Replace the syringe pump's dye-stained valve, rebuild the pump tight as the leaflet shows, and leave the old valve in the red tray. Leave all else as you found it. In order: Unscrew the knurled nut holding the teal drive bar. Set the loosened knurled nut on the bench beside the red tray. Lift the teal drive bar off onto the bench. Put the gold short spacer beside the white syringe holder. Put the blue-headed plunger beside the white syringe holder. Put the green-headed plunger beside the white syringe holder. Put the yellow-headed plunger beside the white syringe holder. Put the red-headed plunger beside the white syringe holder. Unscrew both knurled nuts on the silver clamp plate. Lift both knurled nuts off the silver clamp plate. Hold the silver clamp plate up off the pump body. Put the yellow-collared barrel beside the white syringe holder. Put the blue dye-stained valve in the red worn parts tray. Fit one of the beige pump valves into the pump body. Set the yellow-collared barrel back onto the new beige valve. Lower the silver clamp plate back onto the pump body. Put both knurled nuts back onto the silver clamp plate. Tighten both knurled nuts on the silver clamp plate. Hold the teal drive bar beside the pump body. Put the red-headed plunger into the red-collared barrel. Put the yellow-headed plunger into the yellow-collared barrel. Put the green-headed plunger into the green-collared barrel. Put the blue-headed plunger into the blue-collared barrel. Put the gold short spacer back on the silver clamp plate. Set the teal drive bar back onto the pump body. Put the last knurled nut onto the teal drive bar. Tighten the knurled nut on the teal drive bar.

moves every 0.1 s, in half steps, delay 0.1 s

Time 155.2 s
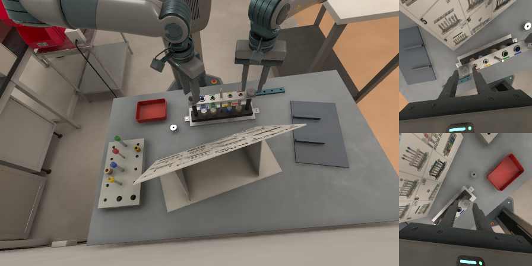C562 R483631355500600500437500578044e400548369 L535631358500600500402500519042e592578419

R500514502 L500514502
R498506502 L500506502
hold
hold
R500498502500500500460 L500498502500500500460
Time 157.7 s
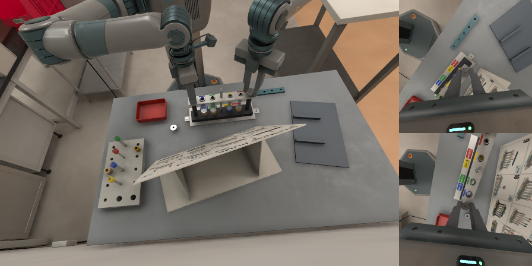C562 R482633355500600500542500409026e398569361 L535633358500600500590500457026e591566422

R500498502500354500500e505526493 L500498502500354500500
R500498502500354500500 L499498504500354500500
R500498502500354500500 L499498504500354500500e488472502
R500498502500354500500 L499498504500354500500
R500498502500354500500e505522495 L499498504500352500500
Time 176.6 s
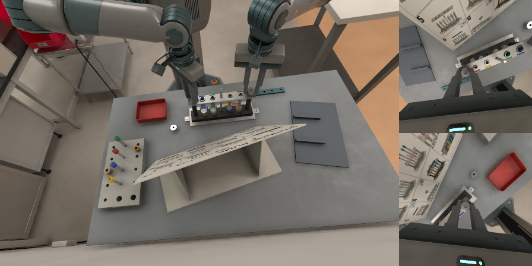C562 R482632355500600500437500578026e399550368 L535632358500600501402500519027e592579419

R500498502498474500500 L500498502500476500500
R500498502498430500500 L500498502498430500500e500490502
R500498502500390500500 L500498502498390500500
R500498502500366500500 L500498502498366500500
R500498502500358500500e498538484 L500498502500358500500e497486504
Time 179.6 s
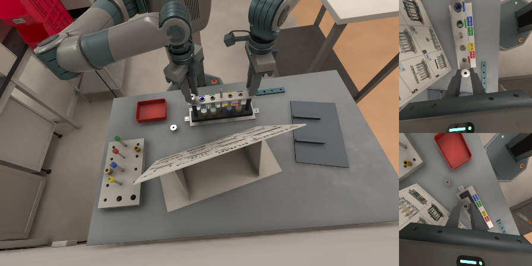C562 R482630355500600500556500583026e399578358 L535630358500600500490500599027e587553425

hold
R500482502 L499482504
R500466502500502500500 L499466504500504500500
R494452499500512500500 L503452505500518500500
R484450498500526500500 L509450505500536500500
R475462492500544500500 L511462506500548500500
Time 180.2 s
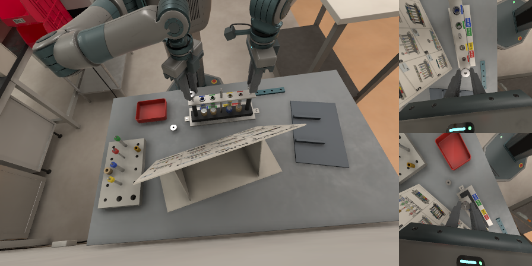C562 R481623354500600500563500578026e399575359 L536623359500600501502499600027e587552426

R465484489500558500500e469484508 L513476506500552500500e508504503
R454510484500580500500 L513490506500558500500e510510501
R444528480500598500500 L515496506500564500500e514516502
R436540479500610500500 L519502507500578500500e518524502
R432548479500616500500 L525506510500590500500
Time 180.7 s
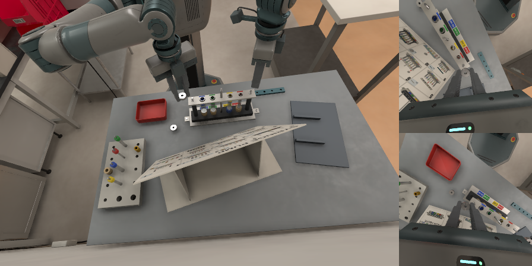C562 R471627350500600500597500526026e389574361 L539622359500600500547500589027e590553428

R432552479500618500500 L529512510500606500500
R433556477500618500500 L529516510500616500500
R433558477500618500500 L531522510500622500500e528542504
R433558477500618500500 L531526512500626500500e527540506
R433560477500618500500 L533530513500626500500e527542506
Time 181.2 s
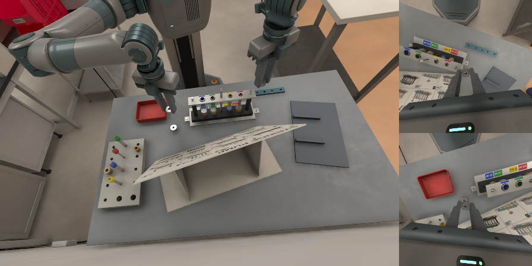C562 R457639345500600500583500445026e376579364 L545626361500600500597500525027e596561429

R433560477500618500500 L533532513500626500500e527546506
R433564477500620500500 L533542511500626500500e525548506
R435568477500616500500 L533552511500626500500
R448576483500596500500e460532515 L533564511500626500500
R461580489498570502500 L533572513500628500500
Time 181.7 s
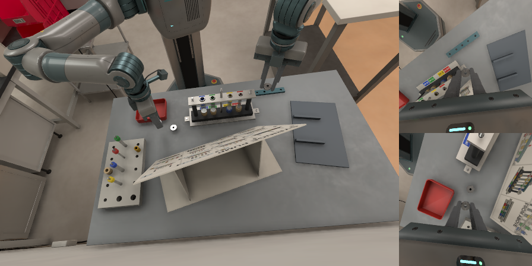C562 R444654340500600501520501402026e364585368 L552637363500600501580500439027e602571431

R478568495498542502500 L533580513500628500500
R490552499 L533586513500624500500e525560511
R496532499 L527596510500606500500
R498518502 L521598509498584500500
L513586508498554500500
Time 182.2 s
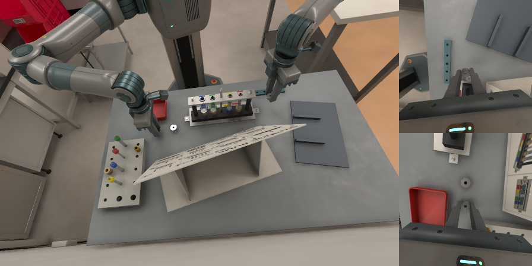C562 R442663339500600500507500400026e362590368 L558656365500600501515501401027e607584433

L507564505
L504540503500512500500
L500522502
hold
hold
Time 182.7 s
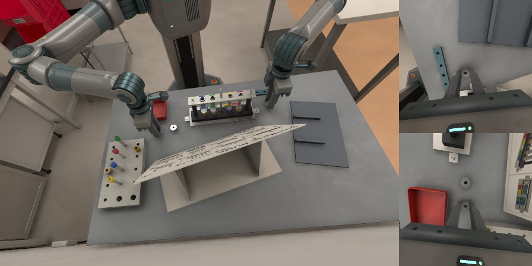C562 R442663339500600500507500400026e362590368 L558663365500600500507500400027e608589433

hold
R502498502500500500518 L500500502500500500517
hold
hold
R500498502
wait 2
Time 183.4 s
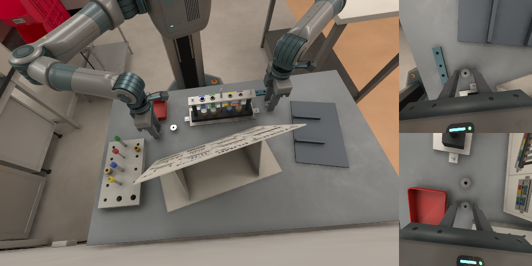C562 R442663339500600500507500400044e362590368 L558663365500600501507500400044e608589433

R500496502 L500494502
R500484502 L500482502
R500472502 L498462502500500500508
R500466502 L492434501e492462497
R500468502 L482406500
R500476502 L464390497
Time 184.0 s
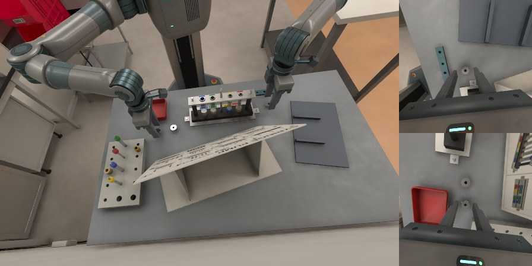C562 R442658339500600500507500400044e362588368 L557652365500600500507500400052e607584433

L448382493
R500492502 L435382489
L427388488e447438462
L409406487e438444455
L395426485e427450447
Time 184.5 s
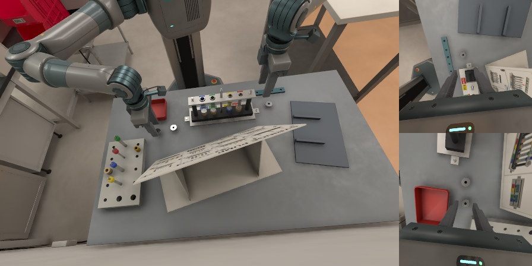C562 R442657339500600500507500400044e362587368 L544632362500600501507500400052e598572427

L379454481e417464440
L372476480
L370490480
L375500481
L399520486
